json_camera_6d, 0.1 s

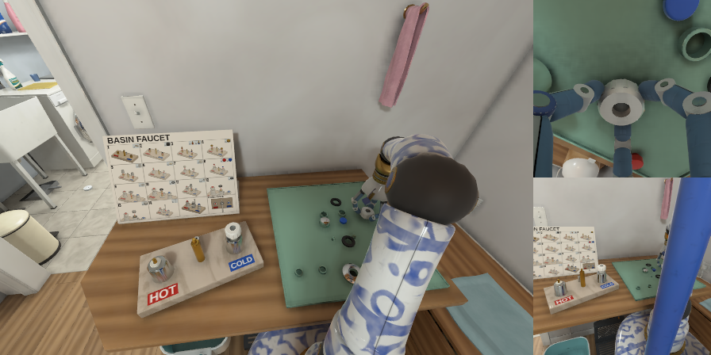R 353 121 711, 0 78 62, -26 -60 75, 38, tips 0 -28 146, 23 13 146, -23 14 147. Base. Camera 571, 0 -78 -62
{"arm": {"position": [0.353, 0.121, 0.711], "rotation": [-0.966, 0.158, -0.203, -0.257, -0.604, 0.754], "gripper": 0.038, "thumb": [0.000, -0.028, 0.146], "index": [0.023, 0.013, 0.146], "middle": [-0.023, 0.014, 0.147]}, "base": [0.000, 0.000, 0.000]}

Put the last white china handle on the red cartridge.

{"arm": {"position": [0.350, 0.114, 0.705], "rotation": [-0.966, 0.158, -0.203, -0.257, -0.604, 0.754], "gripper": 0.023, "thumb": [0.000, -0.017, 0.142], "index": [0.009, 0.005, 0.140], "middle": [-0.009, 0.004, 0.140]}, "base": [0.000, 0.000, 0.000]}
